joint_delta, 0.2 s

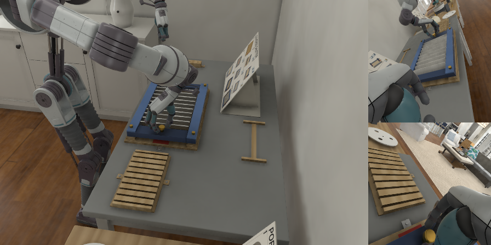R joints 99 36 -123 104 101 -89 -152, 486 -212 876, -2 1 -100, -80 -60 1, 30, tips 21 33 153, 30 83 155, 6 83 154. L joints 110 108 -120 128 104 -50 -54, 345 433 991, 1 0 -100, -46 89 0, 11, tips 24 -36 133, 26 -81 135, 9 -54 92. Torso joints 556. Base. Camera 767 -1325 1736, -13 80 -59, 99 17 0

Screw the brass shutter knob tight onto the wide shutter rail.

R509483483530428481436501t500500500 L500500500501500500500501t500500501i500499500m500500500 B500500500
